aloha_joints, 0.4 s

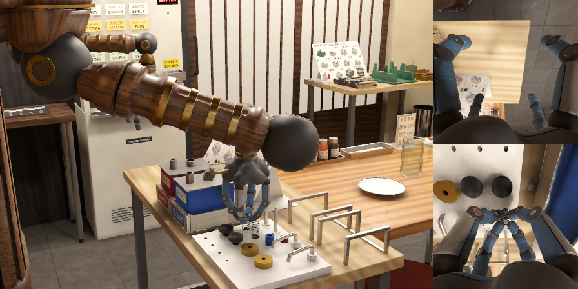R joints 35 73 -103 111 69 -85 34, 571 -54 43, 0 0 -100, 71 71 0, 18, tips 0 -19 178, 19 0 178, 0 18 179, -18 0 178. L joints 93 87 -93 115 86 -88 -24, 498 570 194, 1 -1 -100, -70 71 -1, 176, tips 0 98 179, 97 0 179, 0 -98 179, -98 0 179. Torso joints 323. Base. Camera -26 -1191 639, 39 87 -29, 91 -42 -2
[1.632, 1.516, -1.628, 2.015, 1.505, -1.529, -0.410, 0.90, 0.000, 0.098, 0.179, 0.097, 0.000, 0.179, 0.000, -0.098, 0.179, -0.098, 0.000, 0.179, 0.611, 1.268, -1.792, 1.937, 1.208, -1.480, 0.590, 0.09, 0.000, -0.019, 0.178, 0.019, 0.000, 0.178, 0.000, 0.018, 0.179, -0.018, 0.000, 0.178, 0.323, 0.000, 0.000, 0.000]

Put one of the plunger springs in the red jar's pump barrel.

[1.632, 1.516, -1.628, 2.015, 1.505, -1.529, -0.410, 0.90, 0.000, 0.098, 0.179, 0.098, 0.000, 0.179, 0.001, -0.098, 0.179, -0.098, 0.001, 0.179, 0.612, 1.271, -1.788, 1.939, 1.212, -1.483, 0.589, 0.01, 0.000, -0.014, 0.176, 0.012, 0.000, 0.175, 0.000, 0.012, 0.175, -0.011, 0.000, 0.175, 0.323, 0.000, 0.000, 0.000]
